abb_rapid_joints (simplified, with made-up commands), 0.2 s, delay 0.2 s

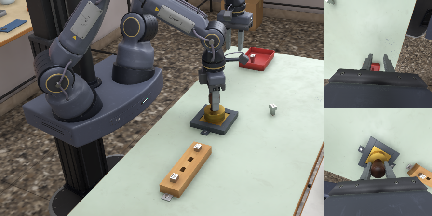R joints -56 56 -34 82 13 59 163, 462 69 70, 0 0 -100, 67 -74 0, 36. L joints 11 8 2 107 -23 63 -80, 386 322 141, 0 0 -100, -99 -16 0, 32. Torso joints 406. Base. Camera 1064 -891 782, -55 64 -54, 79 61 -7
T_ROB_R: MoveAbsJ [-56.0,56.2,-33.8,81.7,12.6,59.2,163.1], v10, fine, tool0;
T_ROB_R: g_MoveTo 36.1;
T_ROB_L: MoveAbsJ [10.9,8.2,1.6,107.5,-22.7,62.8,-80.1], v10, fine, tool0;
T_ROB_L: g_MoveTo 31.8;
Set_torso [405.6];
Set_base [0.0,0.0,0.0];

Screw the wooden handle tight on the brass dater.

T_ROB_R: MoveAbsJ [-55.2,55.8,-32.4,81.6,11.2,59.3,158.4], v30, fine, tool0;
T_ROB_R: g_MoveTo 50.1;
